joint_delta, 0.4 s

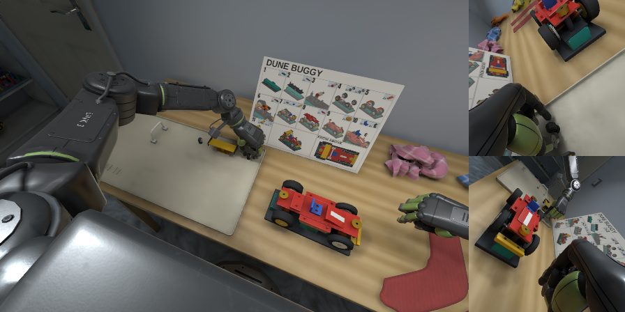R joints 17 77 -35 101 126 -49 -89, 405 -308 107, 23 21 -95, 19 95 26, 0, tips 21 44 80, 17 48 125, 6 43 75, -10 40 66, -22 39 60. L joints 76 35 -106 70 128 -47 -77, 505 137 26, -1 0 -100, 1 100 0, 11, tips 15 -28 124, 16 -66 125, 6 -43 74, -10 -40 66, -21 -39 60. Torso joints 445. Base. Head 22 55. Camera 90 26 624, 53 22 -82, 38 -93 0

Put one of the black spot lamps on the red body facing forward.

Rt500499499i500500500m500500500r500500500l500500500 L500500500500500500500490t500492500i500507500m500500500r500500500l500500500 B500500500
